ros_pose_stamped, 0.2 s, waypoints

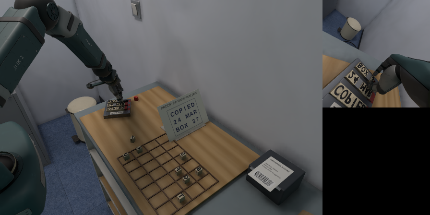R 544 424 52, 15 -17 -97, 51 85 -7, 13, tips 15 28 124, 15 66 126, 6 44 73. Base. Camera 207 -482 655, 43 69 -58, 82 -57 -6
pose: {position: {x: 0.5442, y: 0.4239, z: 0.0519}, orientation: {x: 0.262, y: 0.958, z: -0.063, w: 0.097}}
gripper: {position: 0.0126}
thumb: {thumb_x: 0.0147, thumb_y: 0.0276, thumb_z: 0.1235}
index: {index_x: 0.0153, index_y: 0.0663, index_z: 0.1260}
middle: {middle_x: 0.0062, middle_y: 0.0440, middle_z: 0.0729}
base: {forward: 0.0000, left: 0.0000, turn_left: 0.000}

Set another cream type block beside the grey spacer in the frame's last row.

pose: {position: {x: 0.5435, y: 0.4229, z: 0.0511}, orientation: {x: 0.262, y: 0.958, z: -0.064, w: 0.097}}
gripper: {position: 0.0204}
thumb: {thumb_x: 0.0152, thumb_y: 0.0191, thumb_z: 0.1250}
index: {index_x: 0.0152, index_y: 0.0659, index_z: 0.1259}
middle: {middle_x: 0.0062, middle_y: 0.0439, middle_z: 0.0730}
